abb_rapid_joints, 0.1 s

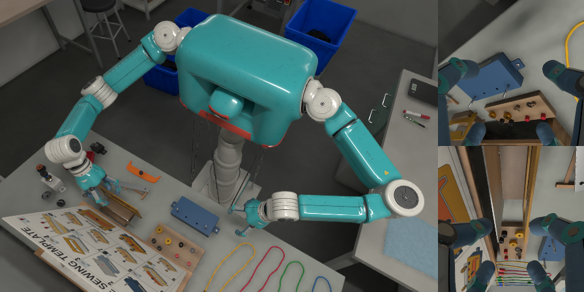R joints 49 38 -29 82 76 -91 -99, 531 -201 1013, 3 43 -90, -71 64 29, 50, tips 0 -32 123, 32 0 123, 0 32 123, -32 0 123. L joints 49 71 -58 126 85 -62 -20, 367 216 1001, 6 -40 -91, -15 90 -41, 79, tips 0 46 124, 46 0 123, 0 -46 123, -46 0 123. Torso joints 553. Base. Camera 680 231 1855, -51 -22 -83, -49 87 8
T_ROB_R: MoveAbsJ [48.6,37.7,-29.3,81.6,75.8,-91.3,-98.7], vmax, fine, tool0;
T_ROB_R: g_MoveTo 50.2;
T_ROB_R: Set_thumb [0.0,-31.9,123.0];
T_ROB_R: Set_index [31.7,0.0,123.1];
T_ROB_R: Set_middle [0.0,31.7,123.1];
T_ROB_R: Set_ring [-31.7,0.0,123.1];
T_ROB_L: MoveAbsJ [48.6,71.4,-58.3,125.6,84.7,-61.7,-19.8], vmax, fine, tool0;
T_ROB_L: g_MoveTo 79.3;
T_ROB_L: Set_thumb [0.0,46.5,123.6];
T_ROB_L: Set_index [46.3,0.0,123.2];
T_ROB_L: Set_middle [0.0,-46.3,123.2];
T_ROB_L: Set_ring [-46.3,0.0,123.2];
Set_torso [553.3];
Set_base [0.0,0.0,0.0];

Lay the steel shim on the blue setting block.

T_ROB_R: MoveAbsJ [48.5,36.8,-29.9,78.9,75.1,-90.0,-100.7], vmax, fine, tool0;
T_ROB_R: g_MoveTo 40.4;
T_ROB_R: Set_thumb [0.0,-26.9,123.0];
T_ROB_R: Set_index [26.7,0.0,123.1];
T_ROB_R: Set_middle [0.0,26.7,123.1];
T_ROB_R: Set_ring [-26.7,0.0,123.1];
T_ROB_L: g_MoveTo 79.8;
T_ROB_L: Set_thumb [0.0,46.3,123.6];
T_ROB_L: Set_index [46.6,0.0,123.2];
T_ROB_L: Set_middle [0.0,-46.6,123.2];
T_ROB_L: Set_ring [-46.6,0.0,123.2];
Set_base [-0.1,0.0,0.0];
